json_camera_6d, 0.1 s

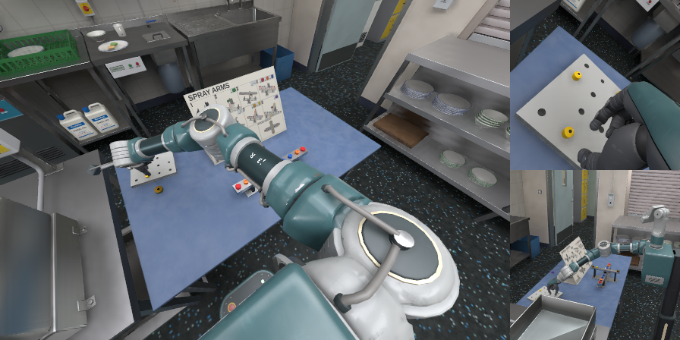R -449 -1 706, -1 57 82, -55 -69 47, 14, tips 15 27 125, 15 67 125, 7 43 74, -10 41 66, -21 39 59. Base. Head -35 54. Camera 643, 0 -58 -81
{"arm": {"position": [-0.449, -0.001, 0.706], "rotation": [-0.838, 0.446, -0.316, -0.546, -0.692, 0.473], "gripper": 0.014, "thumb": [0.015, 0.027, 0.125], "index": [0.015, 0.067, 0.125], "middle": [0.007, 0.043, 0.074], "ring": [-0.010, 0.041, 0.066], "little": [-0.021, 0.039, 0.059]}, "base": [0.000, 0.000, 0.000], "head": [-0.607, 0.949]}

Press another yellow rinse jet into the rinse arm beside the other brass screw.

{"arm": {"position": [-0.468, 0.004, 0.708], "rotation": [-0.821, 0.466, -0.330, -0.571, -0.677, 0.465], "gripper": 0.014, "thumb": [0.015, 0.027, 0.125], "index": [0.015, 0.067, 0.125], "middle": [0.007, 0.043, 0.073], "ring": [-0.010, 0.041, 0.065], "little": [-0.021, 0.039, 0.059]}, "base": [0.000, 0.000, 0.000], "head": [-0.606, 0.949]}
